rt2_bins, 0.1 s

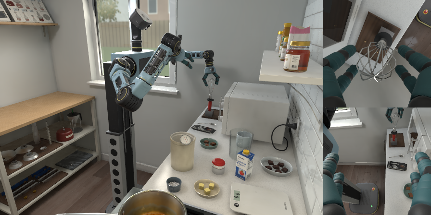R 366 -105 501, -11 87 -48, 99 6 -12, 112, tips 19 -66 131, 19 66 131, -19 66 131, -19 -66 131. L 442 450 269, 17 -4 -98, -90 -41 -14, 62, tips 19 39 131, 19 -40 131, -19 -39 131, -19 39 131. Base. Camera 738 -1212 650, -37 87 -33, 92 39 -1

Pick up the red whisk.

0 128 128 128 128 128 128 0 128 128 128 128 128 128 128 128 128 128 128 128 128 129 125 134 132 127 112 128 128 128 128 128 128 128 128 128 128 128 128 128 128 128
